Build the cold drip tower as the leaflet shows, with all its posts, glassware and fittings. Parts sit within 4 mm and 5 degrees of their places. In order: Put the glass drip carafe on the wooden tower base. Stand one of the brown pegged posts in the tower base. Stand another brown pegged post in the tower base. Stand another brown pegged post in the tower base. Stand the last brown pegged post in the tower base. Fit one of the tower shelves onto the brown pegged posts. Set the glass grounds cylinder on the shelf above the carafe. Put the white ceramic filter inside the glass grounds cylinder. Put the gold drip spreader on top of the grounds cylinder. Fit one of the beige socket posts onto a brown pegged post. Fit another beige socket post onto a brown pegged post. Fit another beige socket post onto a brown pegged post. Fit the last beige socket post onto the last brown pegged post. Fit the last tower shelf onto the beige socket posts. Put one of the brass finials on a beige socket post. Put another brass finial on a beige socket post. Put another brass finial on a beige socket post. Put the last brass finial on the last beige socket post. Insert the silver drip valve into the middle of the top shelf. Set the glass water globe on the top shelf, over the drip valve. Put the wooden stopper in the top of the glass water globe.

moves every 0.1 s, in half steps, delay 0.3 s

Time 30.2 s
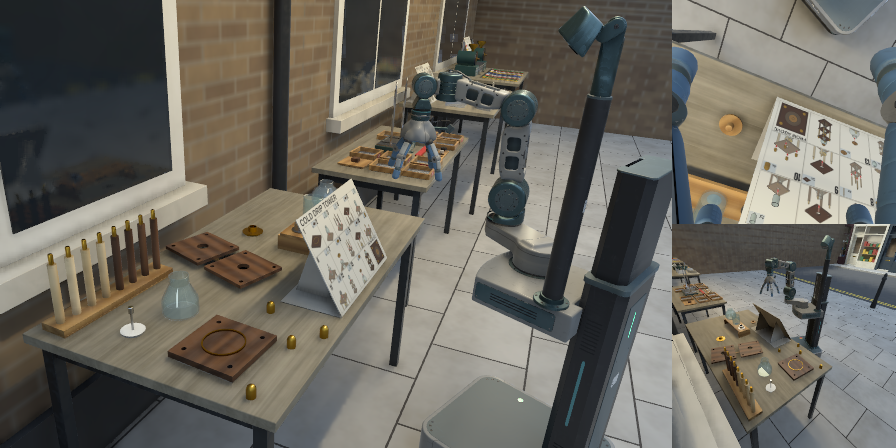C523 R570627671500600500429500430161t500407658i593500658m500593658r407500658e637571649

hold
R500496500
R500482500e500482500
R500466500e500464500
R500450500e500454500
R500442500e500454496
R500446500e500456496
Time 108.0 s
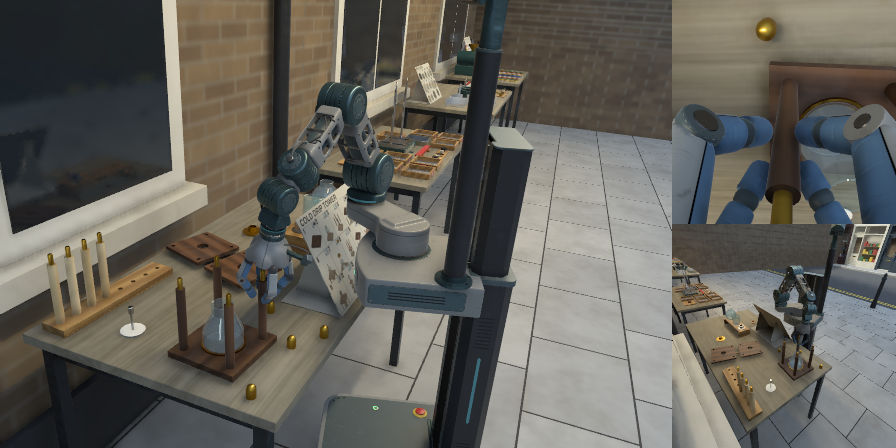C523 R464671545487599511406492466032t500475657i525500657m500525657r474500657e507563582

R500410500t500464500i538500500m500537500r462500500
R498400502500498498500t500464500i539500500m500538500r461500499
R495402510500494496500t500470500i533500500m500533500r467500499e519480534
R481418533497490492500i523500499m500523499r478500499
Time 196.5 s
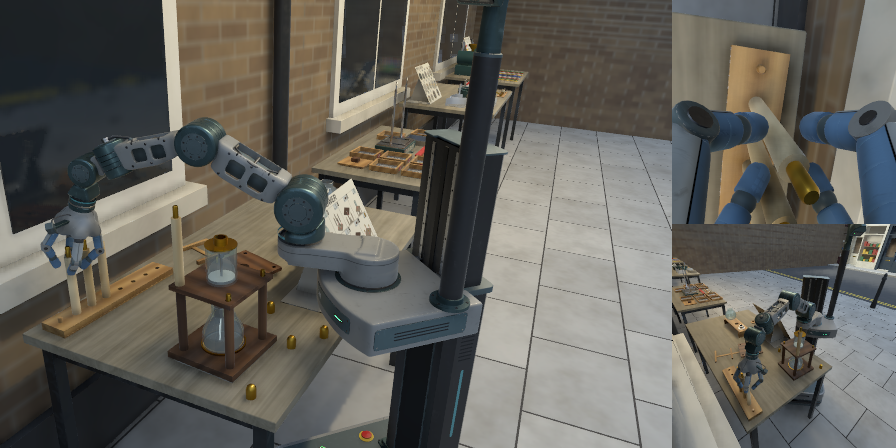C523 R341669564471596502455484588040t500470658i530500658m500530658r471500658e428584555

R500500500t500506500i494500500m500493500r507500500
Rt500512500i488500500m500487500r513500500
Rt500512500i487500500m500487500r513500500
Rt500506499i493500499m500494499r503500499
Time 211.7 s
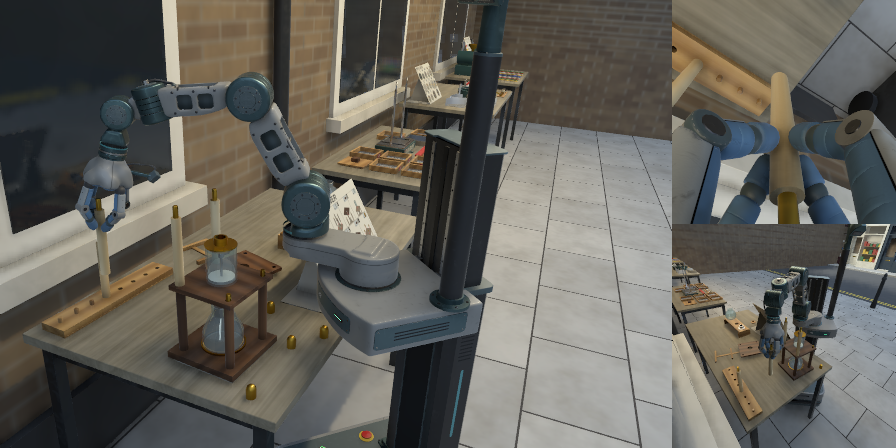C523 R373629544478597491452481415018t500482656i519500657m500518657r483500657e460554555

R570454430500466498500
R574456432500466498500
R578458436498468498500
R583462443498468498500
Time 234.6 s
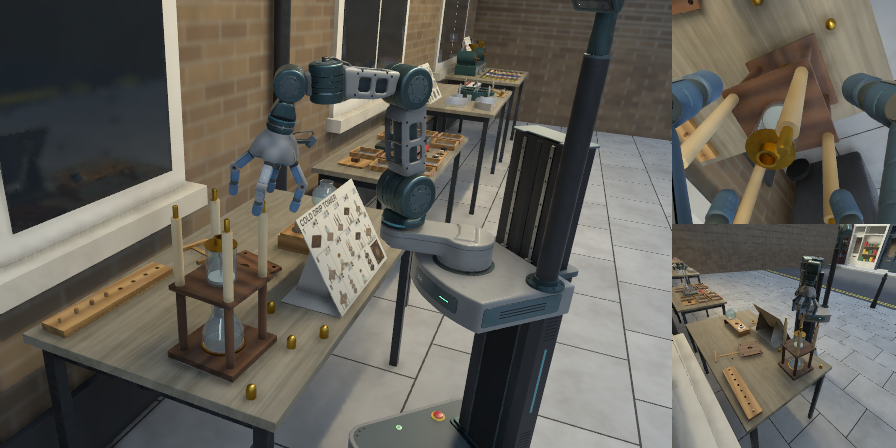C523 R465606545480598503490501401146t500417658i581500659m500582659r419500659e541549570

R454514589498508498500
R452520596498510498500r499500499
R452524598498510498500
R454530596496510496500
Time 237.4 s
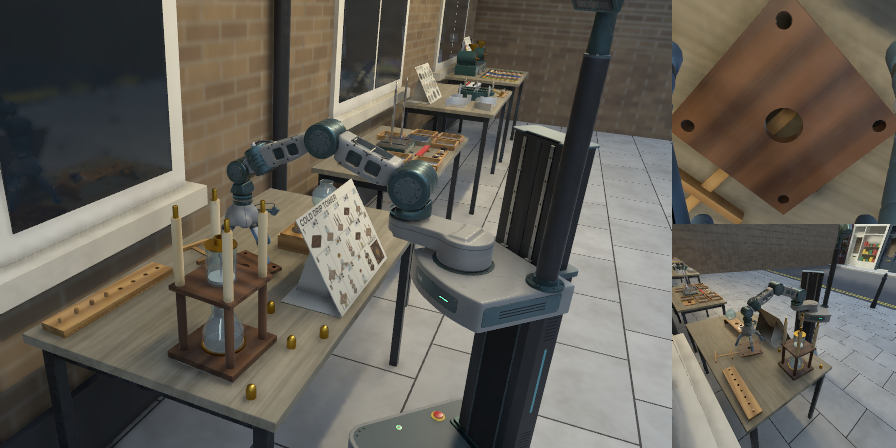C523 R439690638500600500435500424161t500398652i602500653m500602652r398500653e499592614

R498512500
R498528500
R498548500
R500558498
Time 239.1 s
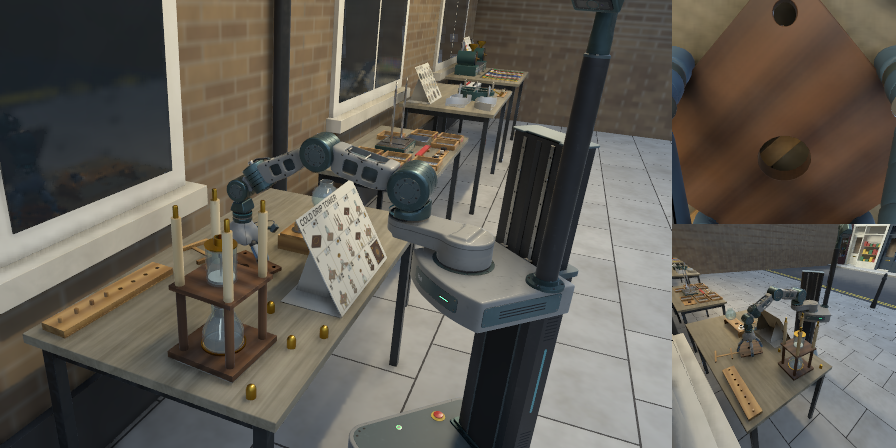C523 R439704638500600500435500424161t500405655i595500655m500595655r404500655e496602615

Rt500519506m500471508
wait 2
R500484498
R500462498e510478503
R500430500
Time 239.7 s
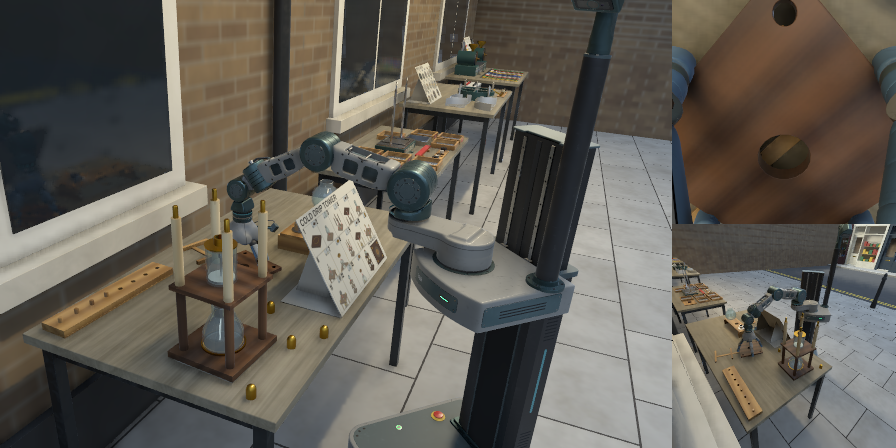C523 R439704638500600500435500424161t500406657i594500657m500595656r405500657e496601615

R502406500500498500500
R500392496500496500500
R501388492500494500500
R503386490
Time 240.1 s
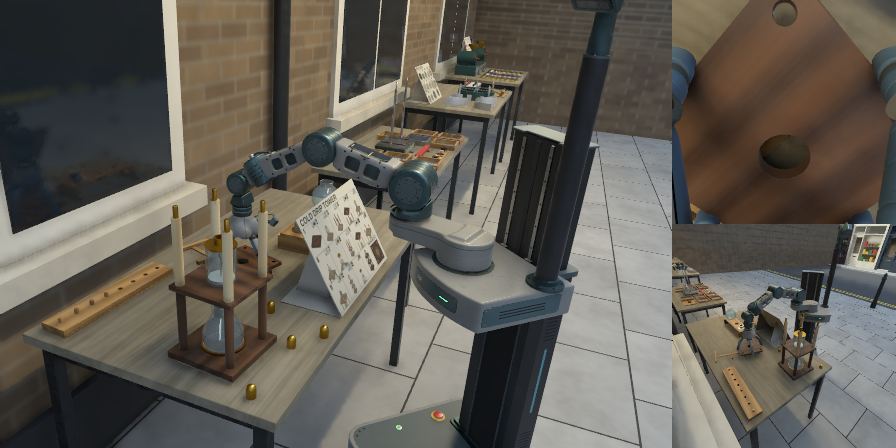C523 R439694638500600500435500424161t500406657i594500657m500595657r405500657e499593615

R505386486500496498500
R506388478500494498500
R506388474498494500500
R508390471498494500500
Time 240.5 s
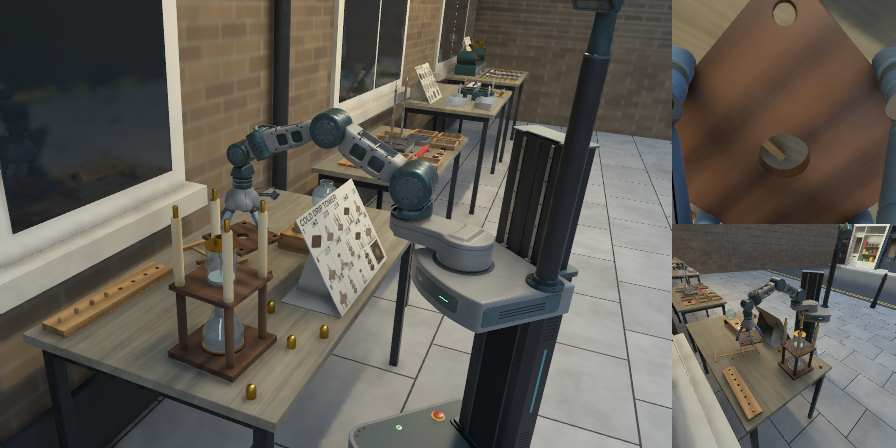C523 R439671636500600500437500422161t500406657i594500657m500595657r405500657e504580612

R511392465500494498500
R512398453500494498500
R515402443500494500500
R519410435500494500500e529466470
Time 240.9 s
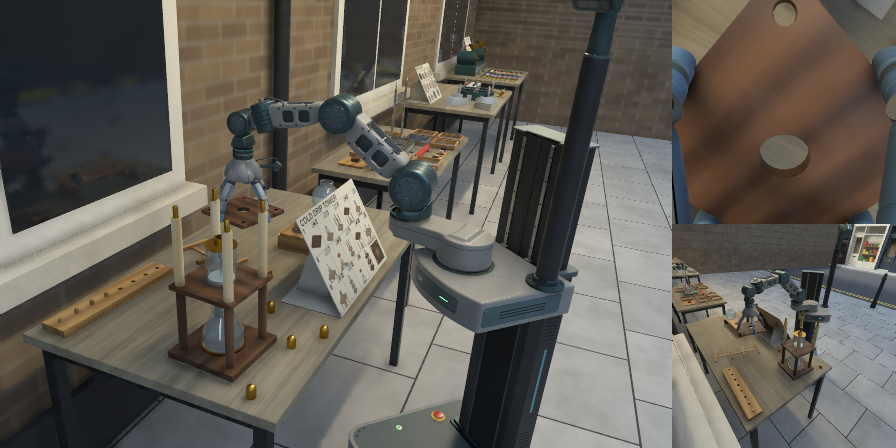C523 R441648631500600500441500420161t500406657i594500657m500595657r405500657e509571607

R520416425500494498500
R521422419498494498500
R519426413498494500500
R519428413500494500500i469499508m499471508r528499508e519470443
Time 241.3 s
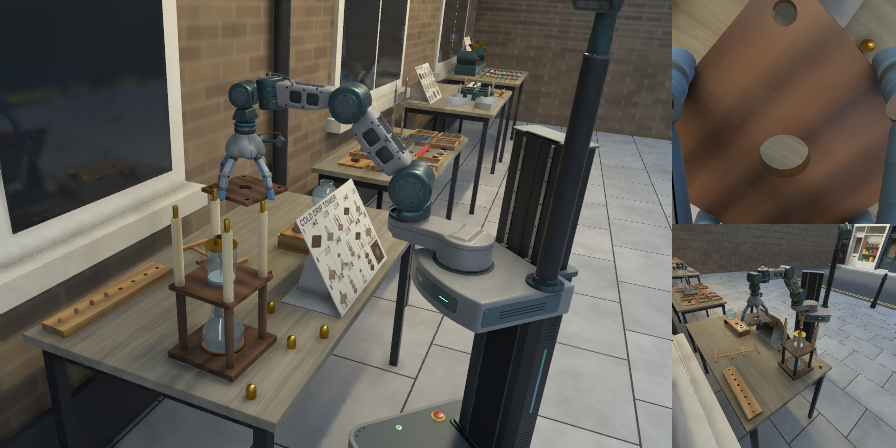C523 R444628619500600500444500417161t500406657i594500657m500595657r405500657e515563600

R517432413500494498500e510474431
R512436405500496498500e504482434
R506440402500496498500
R504446404500496500500
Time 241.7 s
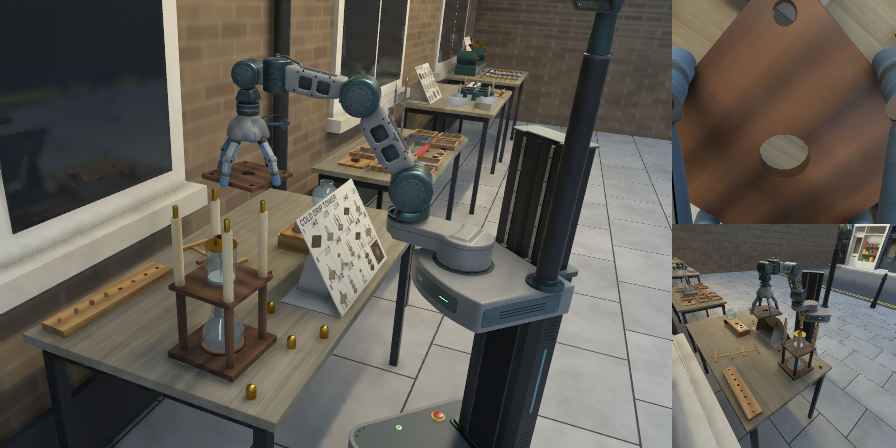C523 R448613602499600500447500415161t500406657i594500657m500595657r405500657e519557588

R497456397500494500500
R491464391
R485474390498496498500i469499507m499472507r528499507
R481486392498496500500i469499507m499472507r528499507
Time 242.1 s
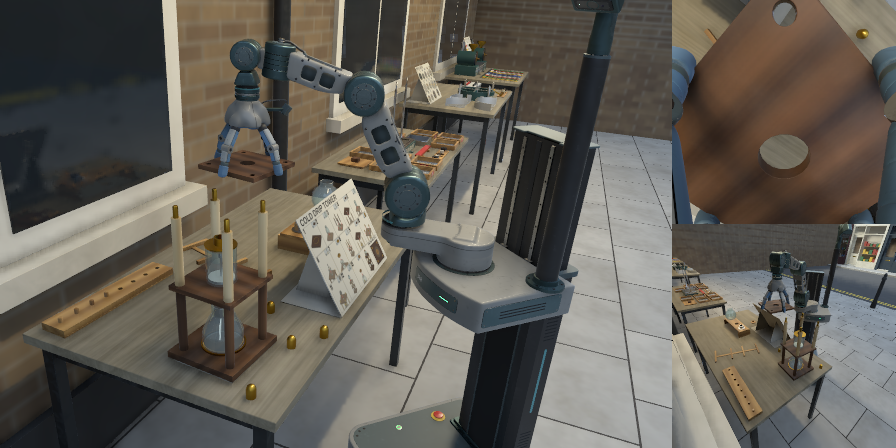C523 R450601581500600500450500414161t500406657i594500657m500595657r405500657e519556578

R477496392500496500500i468499507m499472507r528499507
R475508392500496500500i469499507m499472507r527499507
R472520397i469499507m499472507r527499507
R478534422i469499507m499472507r527499507
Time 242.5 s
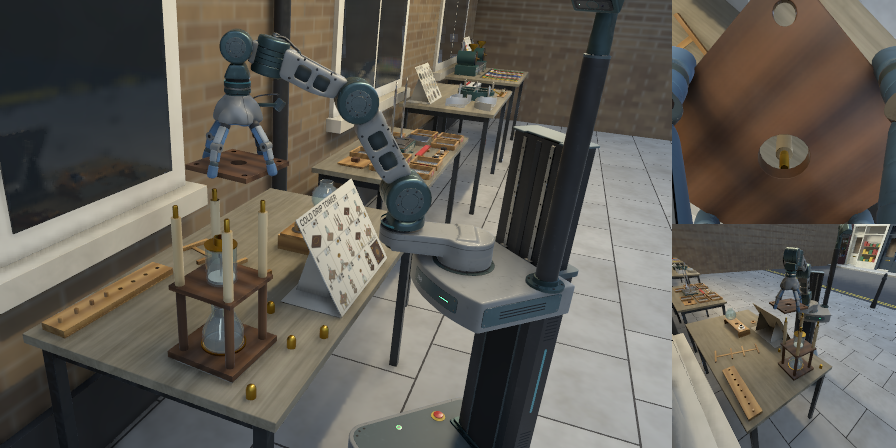C523 R446596558500600500452500412161t500406657i594500657m500594657r405500657e511560565

R486542449500498500500i469499507m499472507r527499507
R494540475i469499507m499472507r527499507
R499532492i469498507m499472507r527498507
R500518500i468498507m499472507r527498507
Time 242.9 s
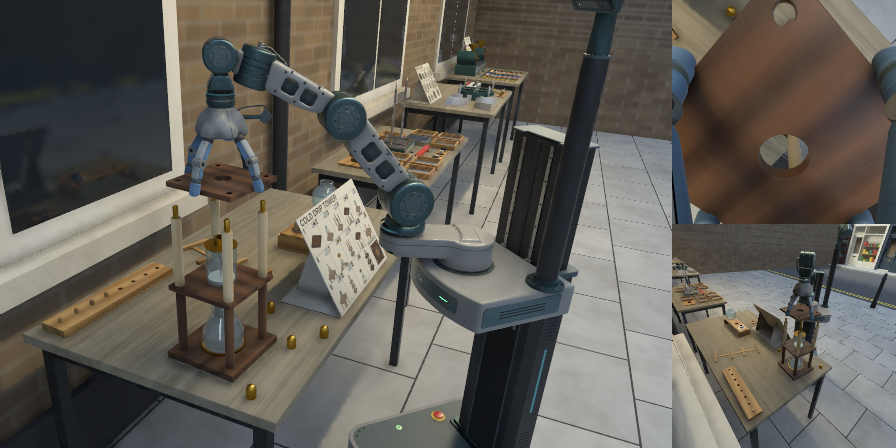C523 R442602539501600500454501411161t500406657i594500657m500594657r405500657e506565555

R502504502i468498507m499472507r528498507
Ri468498507m499472507r527498507
Ri468498507m499472507r527498507
Ri468498507m498472507r527498507
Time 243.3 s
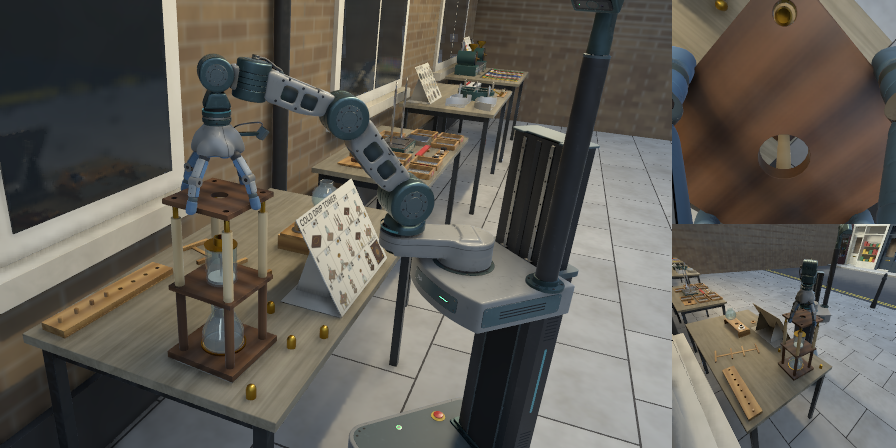C523 R441608537501600500454501411161t500406657i594500657m500594657r405500657e507563555

R500500500i468498507m498472507r527498507
R500502500i468498507m498472507r527498507
R502506500500498500500i468498507m498472507r527498507
R502508500i468498507m498472507r527498507
R500510500i468498507m498472507r527498507
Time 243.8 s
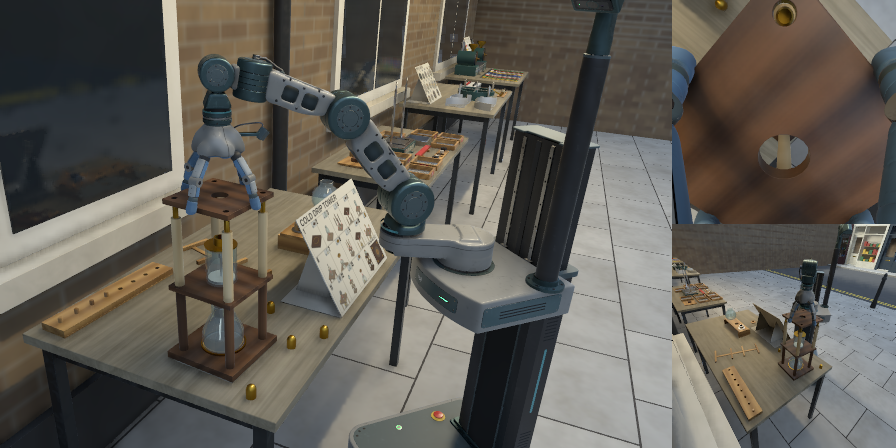C523 R441608537501600500454500411161t500406657i594500657m500594657r405500657e507563555

R500510500i468498507m498473507r527498507
R500510500i468498507m498473507r527498507
R500508500i468498507m498473507r527498507
R502508500t499519506i468498507m498473507r527498507
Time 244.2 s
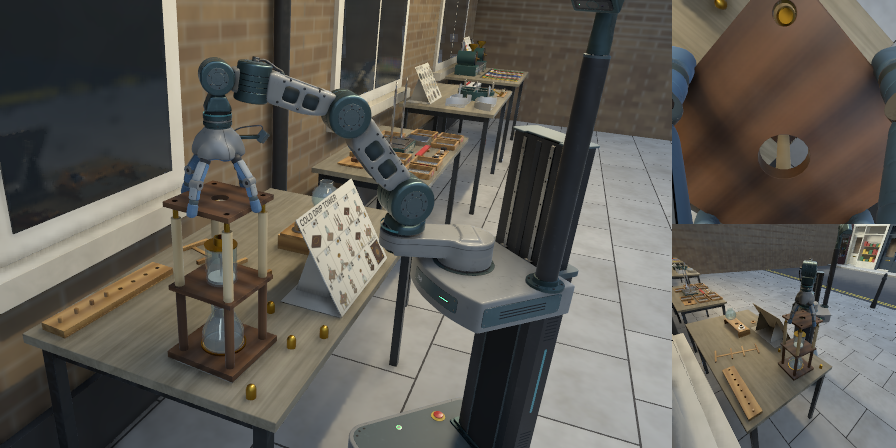C523 R441610537501600500455501411161t500406657i594500657m500594657r405500657e508563556

R502510500t499519506i468498507m498473507r527498507
R500508502t499519506i468498507m498473507r527498507
R500508500t499519506i468498507m498473507r527498507
R500508500t499519506i468498507m498473507r527498507
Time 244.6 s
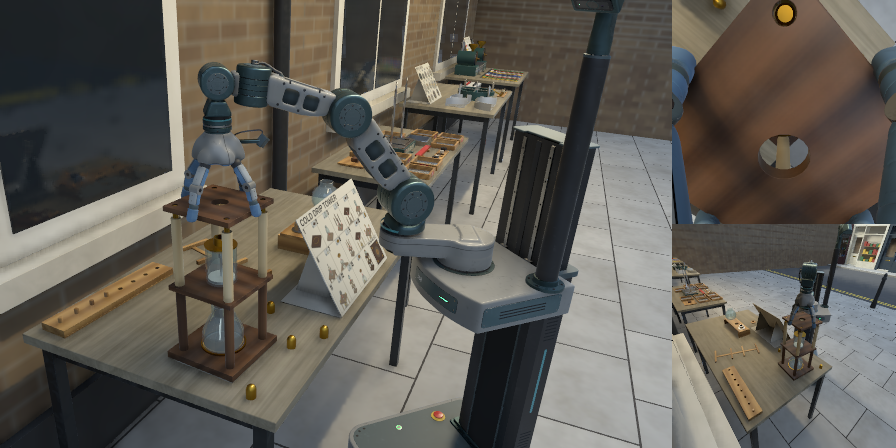C523 R441612537501600500455501411161t500406657i594500657m500594657r405500657e509562556

R500510500t499519506i468498508m498473508r527498508
R500510500t499519506i468498508m498473508r527498508
R502510500t499519506i468498508m498473508r527498508
R502506500t499519506i468498507m498472507r527498507
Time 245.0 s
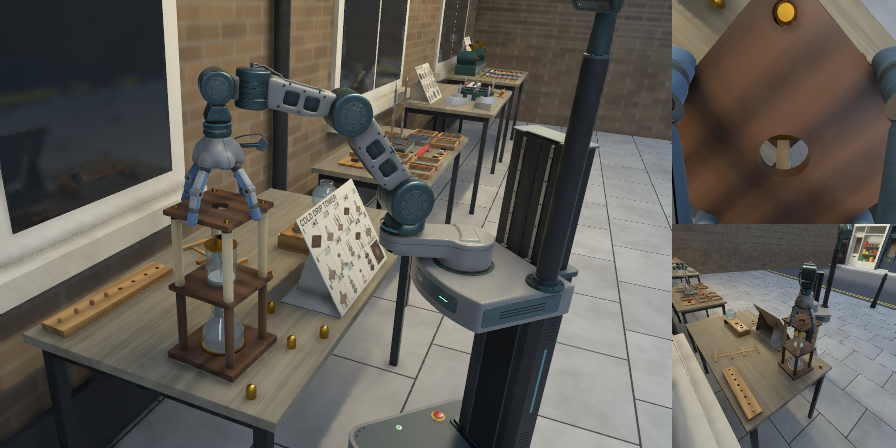C523 R441614537501600500455500411161t500406657i594500657m500595657r405500657e509562557

Rt499519506i468498507m498472507r528498507
Rt499519506i468498507m498472507r527498507
R500500498500500500500t499519506i468498507m498473507r527498507
Ri468498507m497473507r527498507
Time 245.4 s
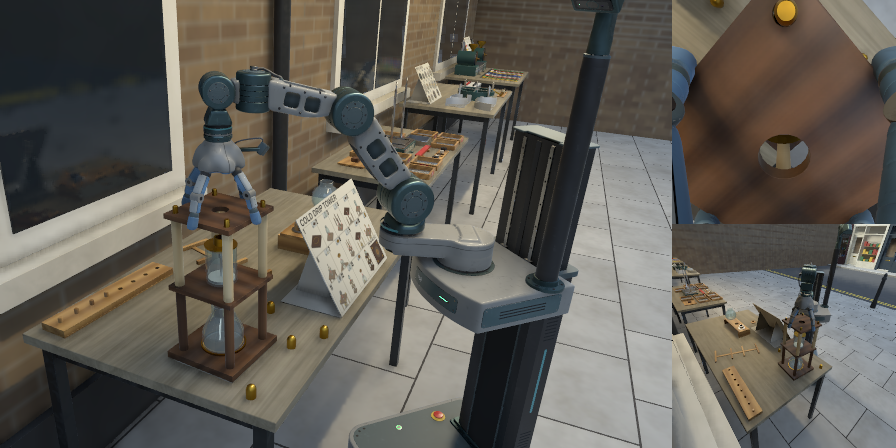C523 R441616537500600500455500411161t500406657i594500657m500595657r405500657e510562557

Ri468498507m497473507r527498507
Ri468497507m497473507r527498507
R500502500t499514504i476498506m498480506r520498506
Rt500505502i492499503m499493503r507499503
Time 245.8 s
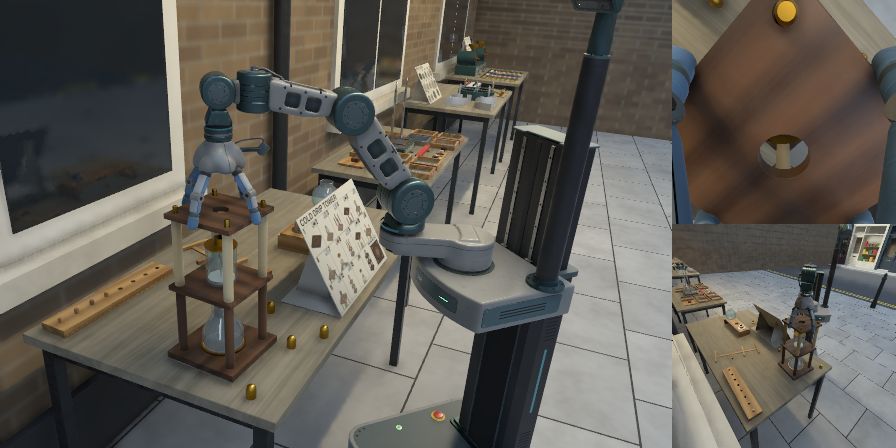C523 R441616537500600500455500411161t500406657i594500657m500595657r405500657e510562557

Rt500499500i501500500m500501500r499500500
Rt500497499i503500499m500503498r497500498
Rt500496498i504500498m500504497r496500497
Rt500493495i507500495m500507495r493500495
Rt500495497i505500497m500504498r496500498
Rm500501499
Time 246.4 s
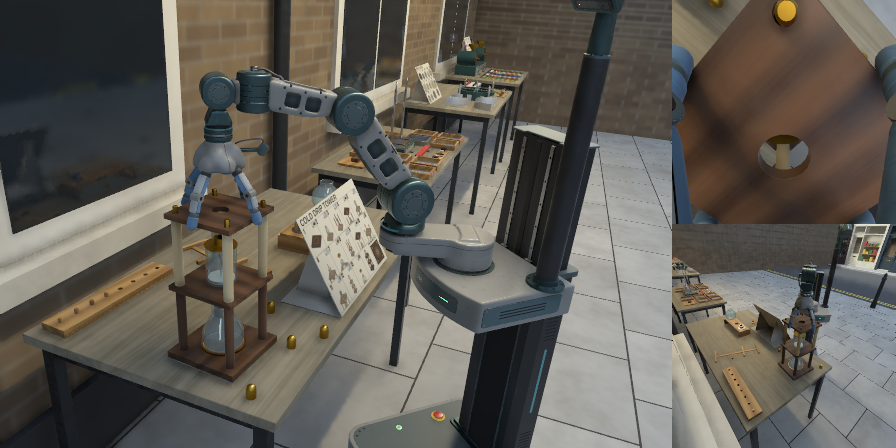C523 R441616537500600500455500411161t500403656i597500656m500598655r402500655e510562557

Rt500501500
Rt500501500i499500500r501500500
hold
hold
hold
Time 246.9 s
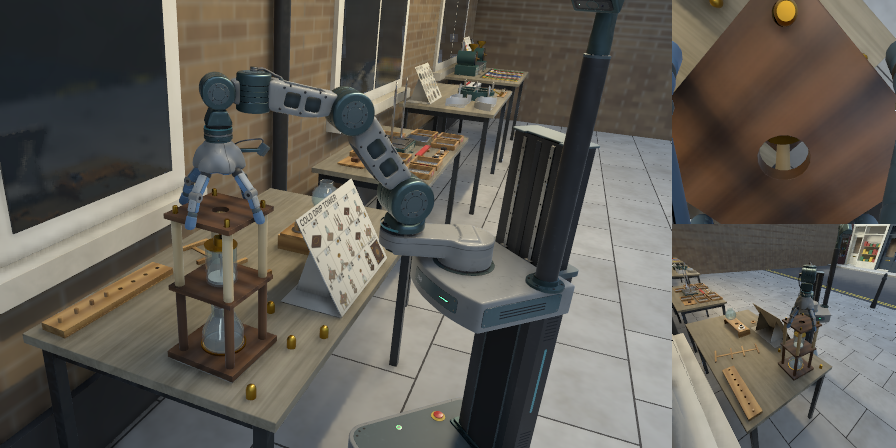C523 R441616537500600500455500411161t500399653i601500653m500601652r399500653e510562557

R500484502
R500464500t500504503i497500502m500497502r504500503
R502448500t500510505i491500505m500491505r510500505
R508444501t500511504r511500504
R530448506500498500500t500511502i491500503m500492503r511500502
R555456509500496500500t500513501i486500501m500487501r514500501
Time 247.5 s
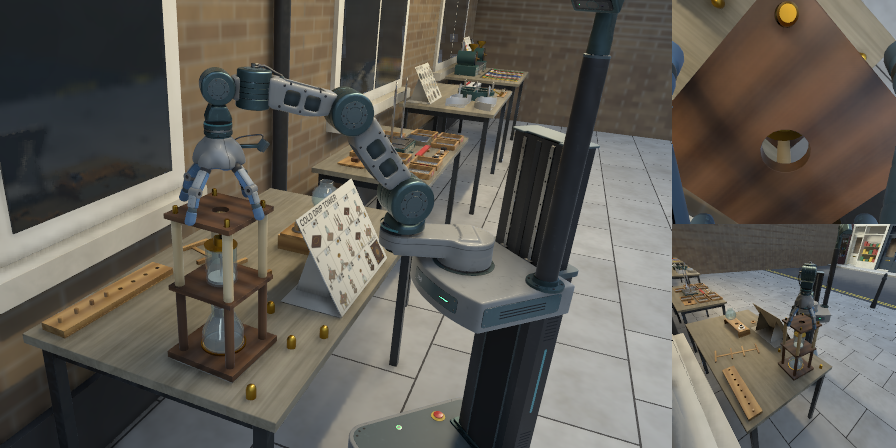C523 R441611537500600500455500411161t500401654i600500653m500600653r401500654e509562556

R581460513500494500500t500512500i487500500m500487500r513500500
R597466516500492500500t500511500i488500500m500488500r512500500
R602478525500492498500t500511500i489500500m500488500r512500500
R601490537500492498500t500511500i488500500m500488500r512500500
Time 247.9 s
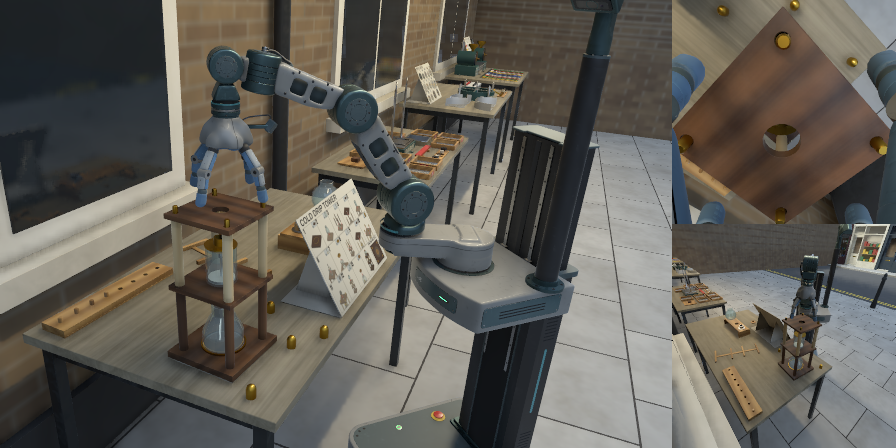C523 R449601539500600500457500410149t500418658i585500658m500586658r417500658e518556559

R590512550500492498500t500511500i488500500m500488500r512500500
R578530557500492498500t500511500i489500500m500488500r512500500
R554542549500494498500t500511500i488500500m500488500r512500500
R537546535500496498500t500512500i488500500m500488500r512500500
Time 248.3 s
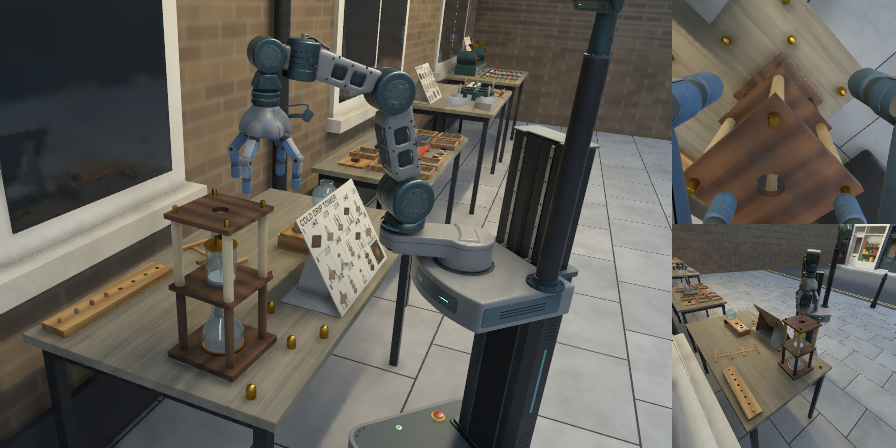C523 R470598545499600500462500407120t500432658i571500658m500571658r431500658e540549569

R528546526500496498500t500512500i488500500m500488500r512500500e530500529
R528556522500496498500t500512500i488500500m500488500r512500500e528500528
R532576521500494498500t500512500i488500500m500488500r512500500
R533594515500494500500t500513500i488500500m500488500r512500500
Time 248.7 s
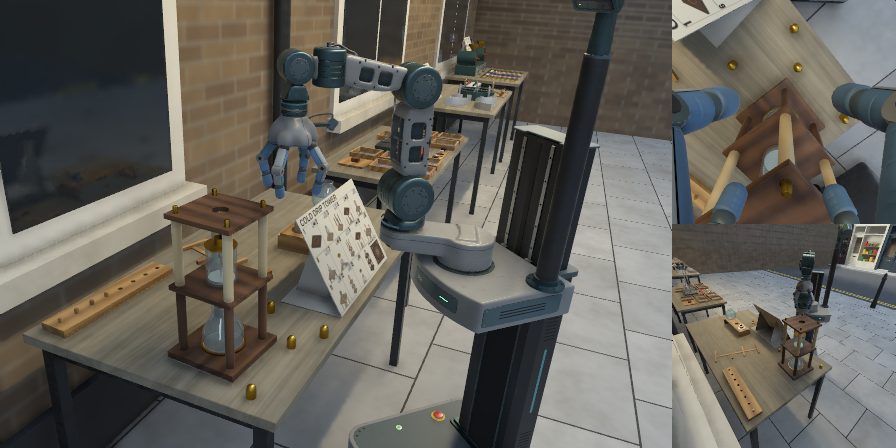C523 R481607554500600500466500406091t500447658i557500658m500557658r446500658e550548576

R531602509500494500500t500511500i487500500m500488500r513500500
R528602504500494500500t500506500i488500500m500488500r506500500
R526604500500494500500t500503500i494500500m500495500r505500500
R524604498500494500500t500502499
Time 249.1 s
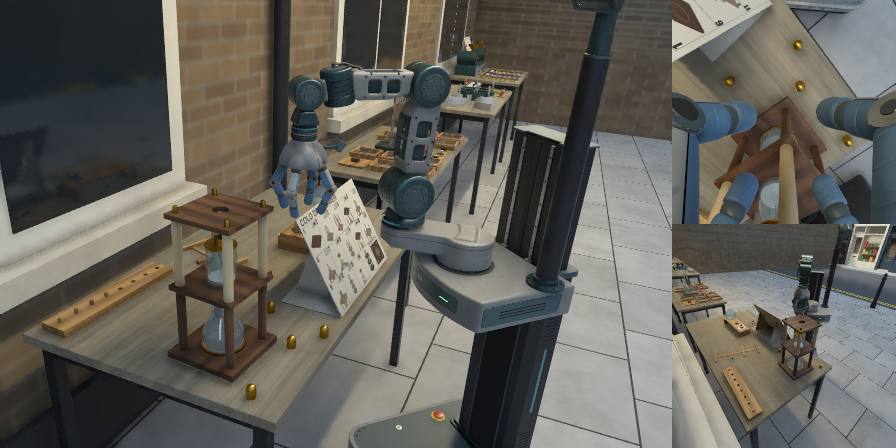C523 R487624557500600500470500405061t500463658i542500658m500542658r460500658e555548580

R524604498500494500500t500501500i498500500m500498500
R524604496500494502500
R524604496r501500500e451502492
R524602496498496500500e436506495
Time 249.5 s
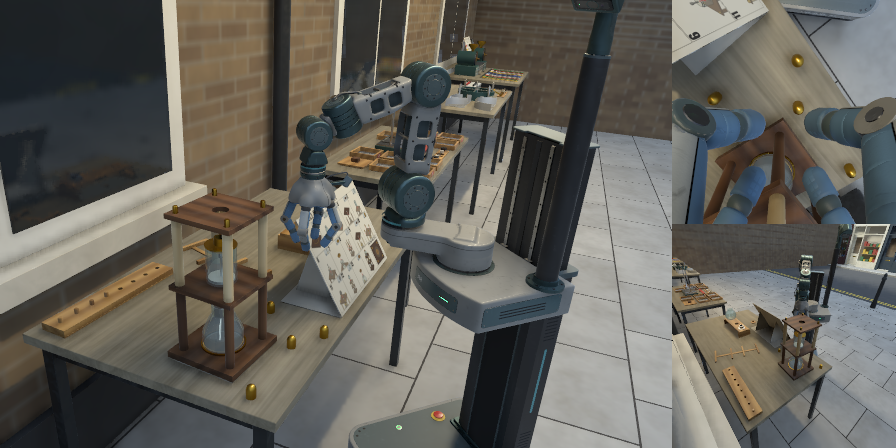C523 R493646558501600500474500403049t500468657i534500658m500535658r466500658e552548579

R522602498498496500500m500499500e427516490
R522602498500496502500e425526480
R522598496500496502500e430536474
R518584498e444540475
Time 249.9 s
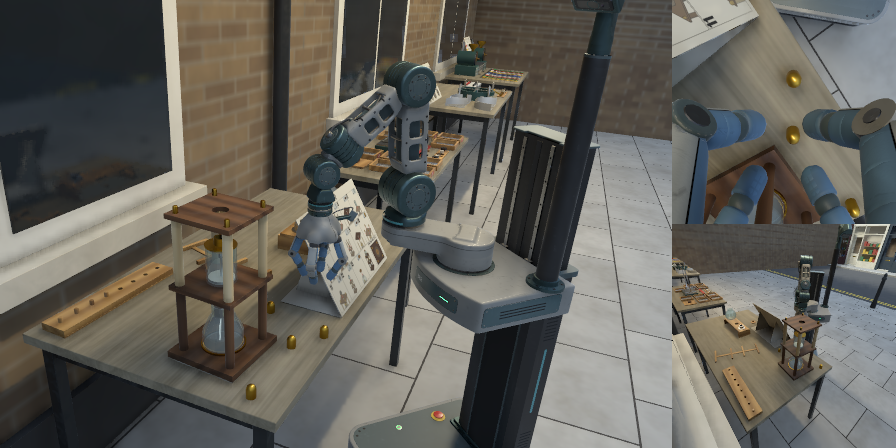C523 R498668557501600500478500403047t500468658i533500658m500533658r467500658e539550576

R512562497e463538483
R508538499
R504516498
hold
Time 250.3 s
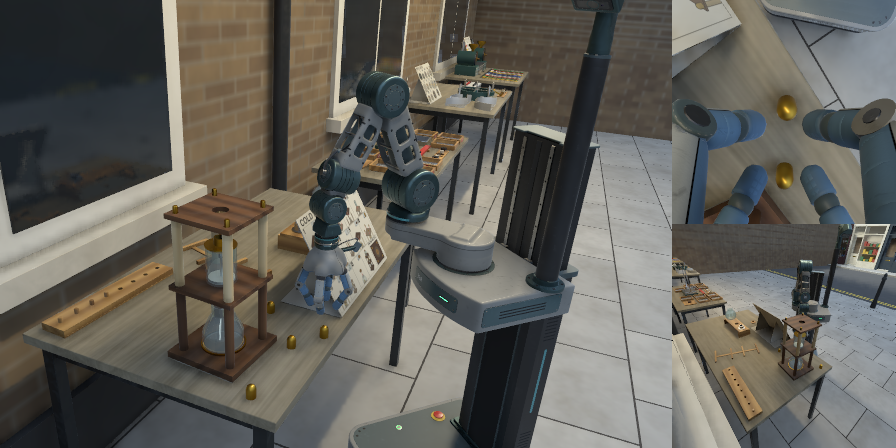C523 R502687556501600500480501402046t500468658i532500658m500532658r468500658e527557571

hold
hold
R500512502
R500528502e484524495
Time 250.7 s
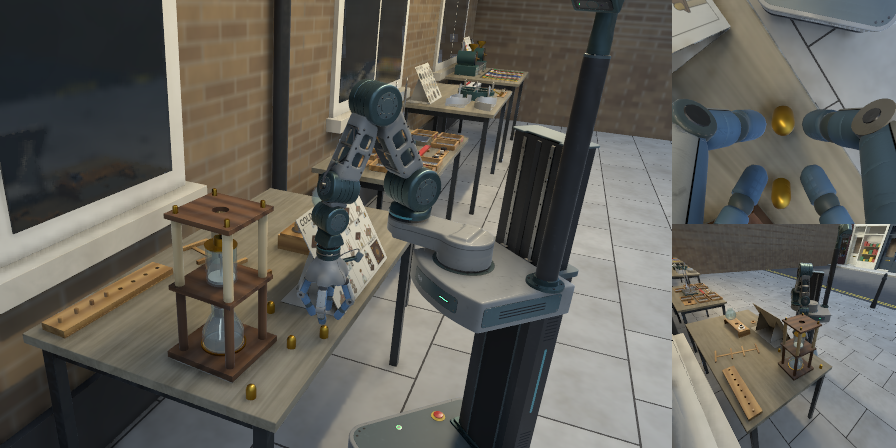C523 R503691556500600500480500402046t500468658i532500658m500532658r468500658e525559570

R500548502e471536486
R502558502e462542477
R500552500e464538477
R500536500e475528484
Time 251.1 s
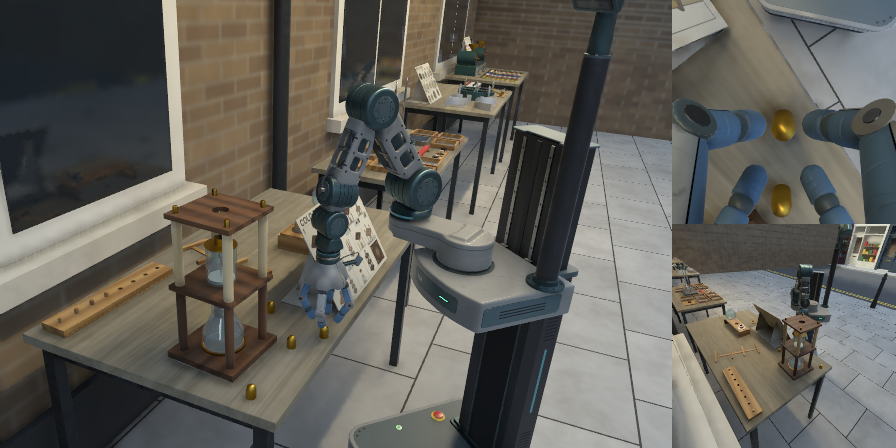C523 R503696556500600500480500402046t500468658i532500658m500532658r468500658e522563569

R500518500e492514495
Re500506500
hold
Rt500507500i493500500m500494500r506500500
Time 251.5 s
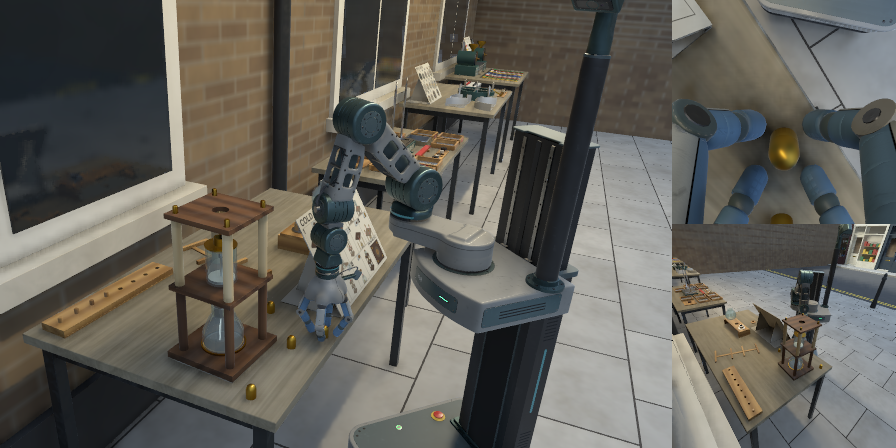C523 R503705556500600500480500402046t500468658i532500658m500532658r468500658e516569565

R500500500500498500500t500513500i487500500m500488500r512500500
Rt500513500i487500500m500488500r513500500
Rt500512500i487500500m500487500r513500500
Rt500506500i494500500m500494500r506500500
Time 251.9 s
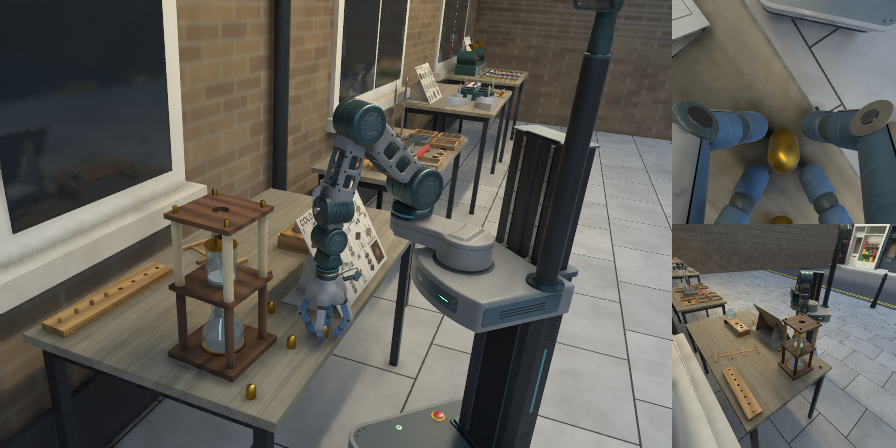C523 R503705556500600500480500402034t500474658i527500658m500527658r473500658e517569565

Rt500502498i497500498m500497498r502500498
Rt500505496i493500495m500492495r507500495
Rt500508495i488500493m500488493r512500493
Rt500509496i487500494m500487494r513500494
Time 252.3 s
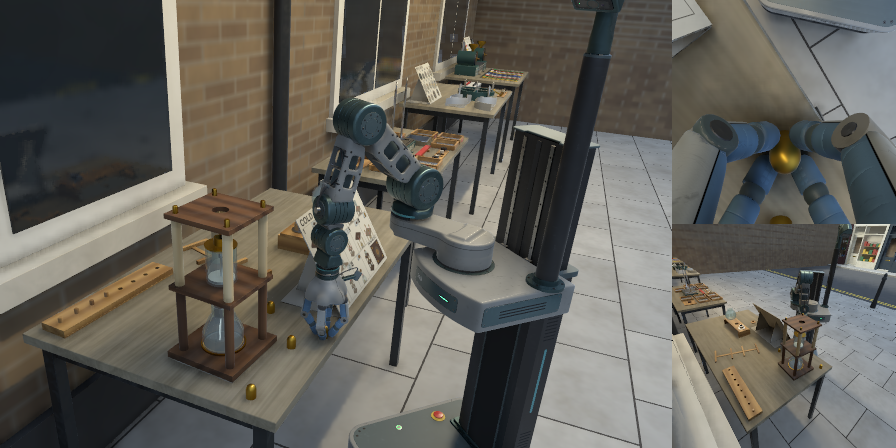C523 R503704556500600500480500402020t500482659i519500659m500521659r480500659e517569565

hold
hold
R500482500i488500494
R500464500
R496438504
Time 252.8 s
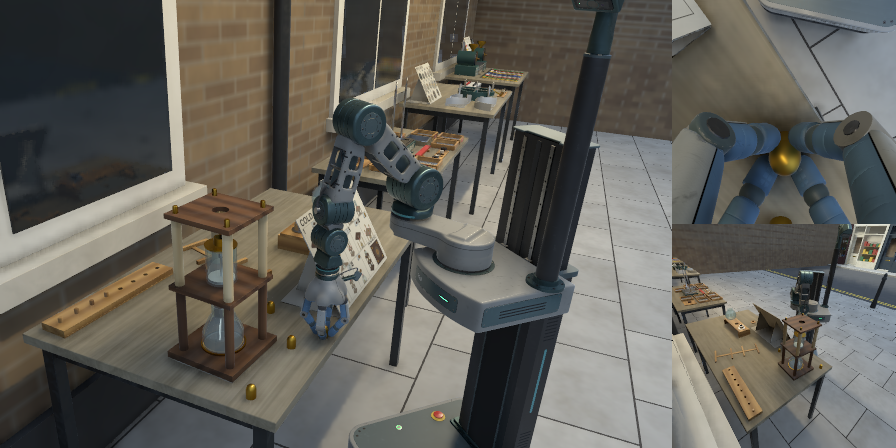C523 R503705556500600500480500402018t500483657i518500657m500520657r481500657e517569565

R487418507500502500500
R477404512e569450562
R470402518
R462402523
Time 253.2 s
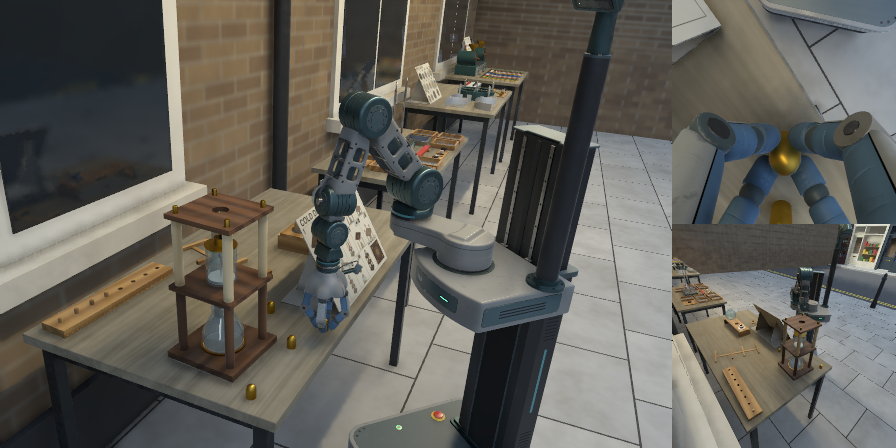C523 R502695557500600500480500402018t500483657i518500657m500520657r481500657e525560571

R454406524500502498500
R454406524
R460404523500502500500
R466400517
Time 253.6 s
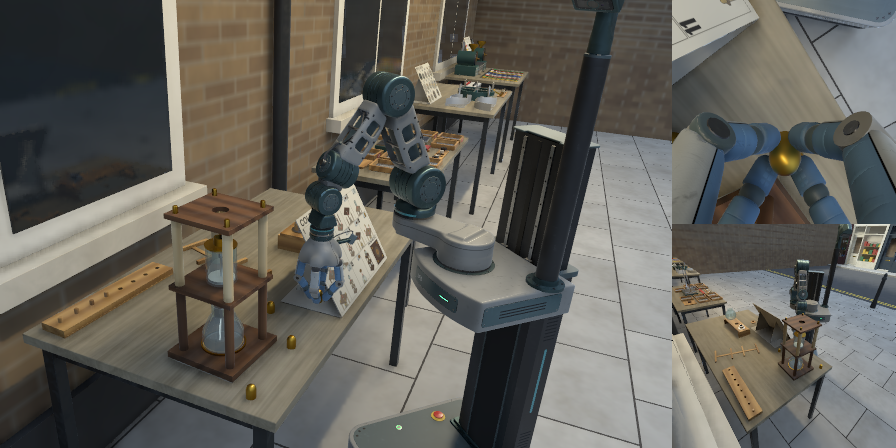C523 R496675560500600500479500402018t500483657i518500657m500520657r481500657e537553583

R471398512502502500500
R477396506
R484394503500502498500
R486392499500502498500
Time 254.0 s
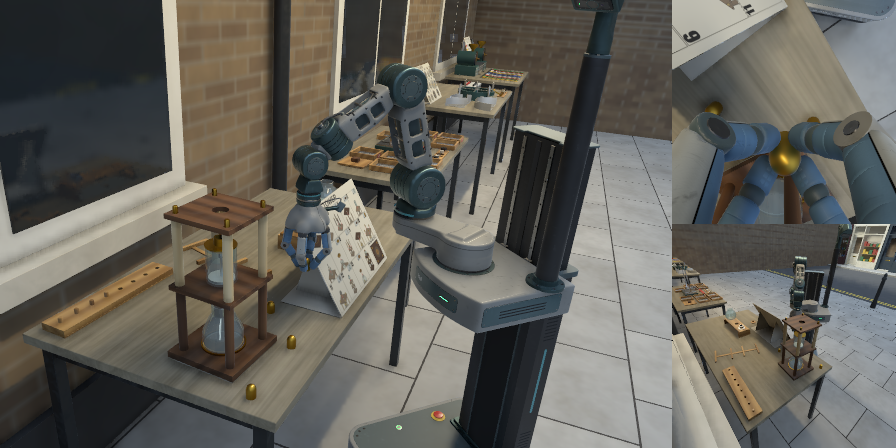C523 R488654565500600499478499402018t500483657i518500657m500520657r481500657e545550588

R482394495
R477398484500502500500
R470402473500502500500
R459410462
